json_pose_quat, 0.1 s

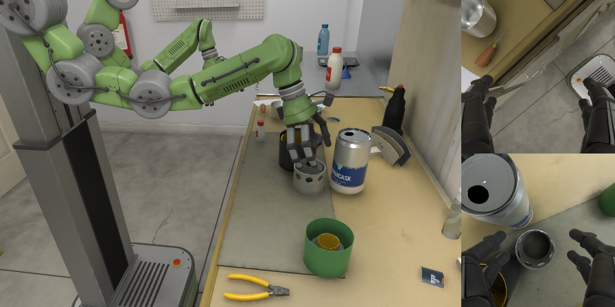R 681 -131 117, 37 -15 -92, -37 -93 0, 91, tips 18 -54 147, 18 54 147, -18 54 147, -18 -54 147. L 369 336 88, 31 -12 -94, -67 -73 -12, 126, tips 18 74 147, 18 -74 147, -18 -74 147, -18 74 147. Base. Camera 608 -850 531, -16 85 -50, 99 16 -4
{"right": {"position": [0.681, -0.131, 0.117], "rotation": [0.038, 0.961, -0.187, 0.202], "gripper": 0.091, "thumb": [0.018, -0.054, 0.147], "index": [0.018, 0.054, 0.147], "middle": [-0.018, 0.054, 0.147], "ring": [-0.018, -0.054, 0.147]}, "left": {"position": [0.369, 0.336, 0.088], "rotation": [0.001, -0.916, 0.364, -0.168], "gripper": 0.126, "thumb": [0.018, 0.074, 0.147], "index": [0.018, -0.074, 0.147], "middle": [-0.018, -0.074, 0.147], "ring": [-0.018, 0.074, 0.147]}, "base": [0.000, 0.000, 0.000]}

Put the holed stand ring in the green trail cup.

{"right": {"position": [0.687, -0.127, 0.095], "rotation": [0.037, 0.961, -0.187, 0.203], "gripper": 0.092, "middle": [-0.018, 0.054, 0.146], "ring": [-0.018, -0.054, 0.146]}, "left": {"position": [0.369, 0.336, 0.087]}}
